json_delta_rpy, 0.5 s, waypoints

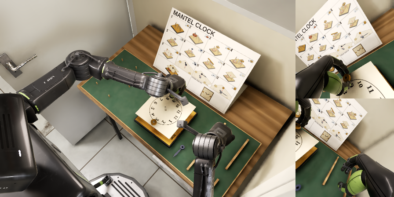R 499 -257 132, 0 0 -100, 100 0 0, 29, tips 14 25 124, 24 68 125, 6 68 125, -10 40 66, -21 39 60. L 570 -26 109, 0 1 -100, -100 -9 0, 17, tips 15 -32 124, 24 -63 125, 7 -64 125, -10 -43 56, -22 -42 51. Base. Camera 153 -343 1007, 32 39 -87, 68 -73 -8

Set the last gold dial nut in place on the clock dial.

{"right": {"position": {"x": 0.1, "y": 0.0, "z": -0.1}, "thumb": {"thumb_x": 0.2, "thumb_y": 0.1, "thumb_z": 0.0}, "index": {"index_x": -0.4, "index_y": 0.2, "index_z": 0.0}, "middle": {"middle_x": -0.1, "middle_y": 0.0, "middle_z": -0.2}, "ring": {"ring_x": 0.0, "ring_y": 0.2, "ring_z": -0.2}, "little": {"little_x": 0.3, "little_y": -0.1, "little_z": 0.1}}, "left": {"position": {"x": 0.1, "y": 0.4, "z": -6.6}, "rotation": {"roll": 0.0, "pitch": 0.1, "yaw": -17.9}, "grip": 0.02, "thumb": {"thumb_x": 1.0, "thumb_y": -11.0, "thumb_z": -3.0}, "index": {"index_x": -1.0, "index_y": 4.0, "index_z": 0.0}, "middle": {"middle_x": -1.0, "middle_y": 7.0, "middle_z": -2.0}, "ring": {"ring_x": -0.1, "ring_y": -0.2, "ring_z": -0.1}, "little": {"little_x": 0.5, "little_y": 0.4, "little_z": 0.3}}}
